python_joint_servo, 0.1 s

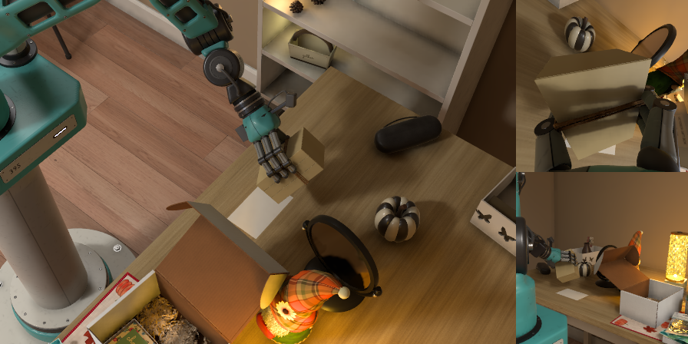R joints -52 60 98 48 -10 106, 556 326 120, 83 -13 -54, 22 -82 53, 84, tips 0 -56 123, 19 42 124, 0 43 124, -19 43 124. Camera 959 -306 1155, -35 46 -82, 78 62 1
arm.servo_j([-0.913, 1.054, 1.702, 0.845, -0.170, 1.854])
arm.gripper.move(0.084)
arm.move_thumb(0.000, -0.056, 0.123)
arm.move_index(0.019, 0.042, 0.124)
arm.move_middle(0.000, 0.043, 0.124)
arm.move_ring(-0.019, 0.043, 0.124)

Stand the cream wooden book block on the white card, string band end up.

arm.servo_j([-0.951, 1.098, 1.730, 0.966, -0.199, 2.096])
arm.gripper.move(0.069)
arm.move_thumb(0.000, -0.017, 0.124)
arm.move_index(0.019, 0.023, 0.123)
arm.move_middle(0.000, 0.022, 0.123)
arm.move_ring(-0.019, 0.022, 0.123)
